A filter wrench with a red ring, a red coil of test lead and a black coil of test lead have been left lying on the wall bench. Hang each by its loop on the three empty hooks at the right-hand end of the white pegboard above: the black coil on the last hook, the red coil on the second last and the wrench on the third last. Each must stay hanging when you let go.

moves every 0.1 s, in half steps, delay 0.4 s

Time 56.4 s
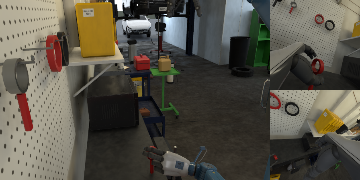C520 R561498535500600501419500558136t521485675i530648677m506649678r482650673l460647646e672471584 L518674486435528571570558542096t521492677i533374678m509375678r486443594l470445585e591642350

Lt500503500i500501500m500499500r500500501l500500501
Lt500503500i500500499m500499500
Li500499500
hold
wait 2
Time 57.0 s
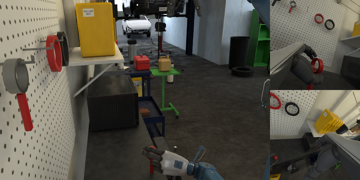C520 R561498534500600501419500558136t521485675i530648677m506649678r482650673l460647646e672471585 L517674487435528570570557542091t521489677i534377678m509376678r486443594l469445585e591643352

Lt500497500i500504500m500503500
Lt500495500i500505500m500505500
Li500505500m500505500
Lt500496500i500505500m500505500
Lt500496500i500505500m500505500
Lt500496500i500505500m500505500
Lt500496500i500505500m500505500
Lt500496500i500505500m500505500
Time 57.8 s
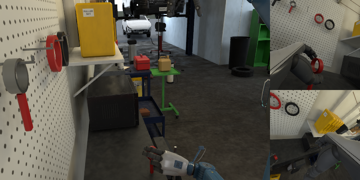C520 R561498534500600501419500558136t521485675i530648677m506649678r482650673l460647646e672471585 L517674487435528570570558542083t521486677i534382678m509381678r486443594l469445585e591643352

Lt500496500i500505500m500505500
Lt500496500i500505500m500505500
Lt500496500i499500500m500505500
L504498500t500499500i500501500m500501500
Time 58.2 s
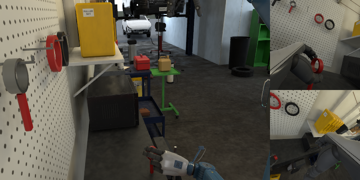C520 R561498534500600501419500558136t521485675i530648677m506649678r482650673l460647646e672471585 L517674487435528570570558542073t522481677i534388678m509387678r486443594l469445585e591643352

Lt501486498i499508499m500506498r500500498l501500498
Lt502471494i499515497m500513496r500500496l501499496
Lt503461491i498520496m499518495r500500496
Lr500500496l501499496
Lt503461491i498522496m500520495r500500496l501499497
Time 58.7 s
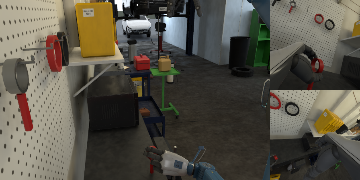C520 R561498534500600501419499558136t521485675i530648677m506649678r482650673l460647646e672471585 L517674487435528570570558542065t522478677i534391678m509392678r486443594l469445585e591643352

Lr500499496l501499497
Li498521496r500499496l500499497
hold
Lm499518494r500499496l500499497
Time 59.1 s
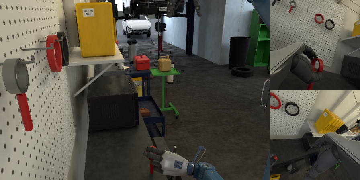C520 R561498535500600501419500558136t521485675i530648677m506649678r482650673l460647646e672471585 L517674487435528570570558542061t522475676i534393678m508393677r486443589l470443580e591643352

L504492500
L504482500r499499497l500499497
L504462500t503460490r499499498
L504442500
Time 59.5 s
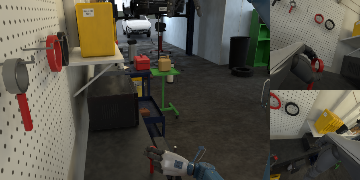C520 R561498534500600501419499558136t521485675i530648677m506649678r482650673l460647646e672471585 L518674487435528570570557542061t522476677i534394678m509394678r486442584l470442576e591643352

L502424498m500518495r500498499e481478489
L500408496500498502500e477476489
L495398490500492504500e476478491
L491398484500488506500e480482495
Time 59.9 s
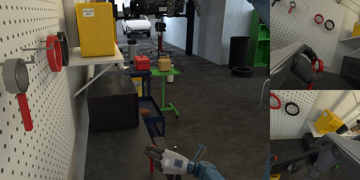C520 R561498535500600501419500558136t521485675i530648677m506649678r482650673l460647646e672471585 L518671487435528570570557542061t521476677i534394678m509394678r486441581l469441573e591642351

L483398475498482510500e482488501
L478400467497478512500e484494507
L472400463497474514500e485502513
L468402458497470514500e485506519
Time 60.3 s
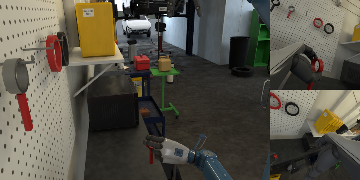C520 R561498534500600501419500558136t521485675i530648677m506649678r482650673l460647646e672471584 L517654486433528569569558544061t521476677i534394678m509394678r486439580l469441573e587637348

L466402456497468516500e483508525
L466402454499468514500e481508527
L464402456499468514500e476510531
L464402456499468512500e472508535
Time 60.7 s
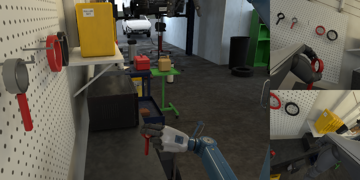C520 R561498535500600501419500558136t521485675i530648677m506649678r482650673l460647646e672471585 L511634479422525558558563551061t521476677i534394678m509394678r486439580l469441573e584635347

L464400456500468510500e468506536
L464400454500470510500e466502536
L464400454500470508500e464500538
L464402454502470506500t505460490r499499499e460496542
